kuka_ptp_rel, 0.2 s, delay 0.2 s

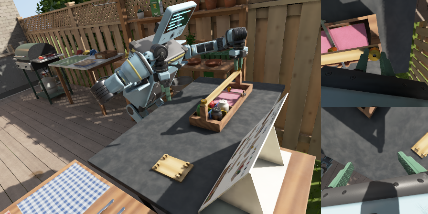R joints 144 69 -79 122 113 -111 8, 388 -329 1014, 0 -1 -100, 77 -64 1, 110. L joints 124 41 -69 94 92 -112 -149, 540 239 964, -1 1 -100, 38 92 1, 27. Torso joints 312. Base. Camera 990 -1011 1425, -61 64 -47, 77 62 -17

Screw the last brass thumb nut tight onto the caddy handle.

L: PTP_REL {A1 0.01, A2 0.06, A3 -0.02, A4 0.06, A5 -0.02, A6 0.07, A7 -0.13}
L: GRIP(42.4)
